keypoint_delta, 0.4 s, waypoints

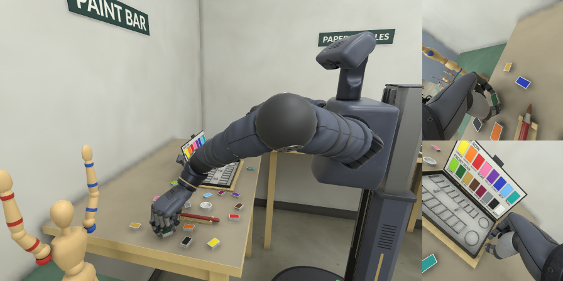R 106 368 1066, -5 100 0, -99 -5 9, 4, tips 15 30 125, 16 55 126, 6 44 74, -10 40 66, -21 39 60. L -131 417 531, -5 100 -2, 83 5 55, 14, tips 15 -26 124, 15 -67 125, 6 -44 64, -10 -42 58, -22 -41 52. Camera 433, 0 28 96, 100 1 0

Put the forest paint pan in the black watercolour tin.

R499500500496500500505501499t500509500i500496500m500500500r500500500l500500500 L500499499489499491512500507t501492499i501505499m500500500r500500501l500500500
